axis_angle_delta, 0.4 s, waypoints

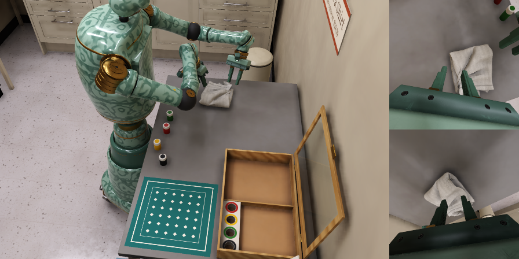R 357 145 116, 27 13 -95, -81 57 -15, 34. L 515 172 120, -19 -46 -87, -89 45 -4, 34. Base. Camera 498 -1273 1261, -9 69 -72, 99 11 -1

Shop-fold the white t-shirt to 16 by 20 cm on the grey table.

right position: -0.3 -1.5 -0.7; rotation: -0.01 0.11 -0.99 21.4
left position: -0.5 -2.1 -1.5; rotation: 0.20 -0.51 -0.83 24.9; gripper: 3.1
